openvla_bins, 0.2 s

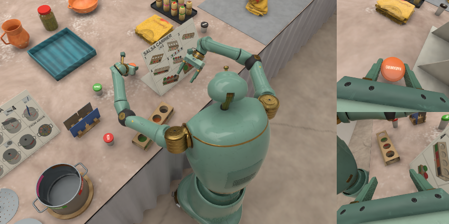R 96 -203 1567, -52 82 24, -74 -57 36, 85. L -226 -283 1722, 27 -26 93, 93 30 -19, 53. Base. Camera 1374, 0 -53 -85

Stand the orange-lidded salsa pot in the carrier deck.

128 128 128 128 128 128 197 128 112 103 128 128 128 104 128 128 128
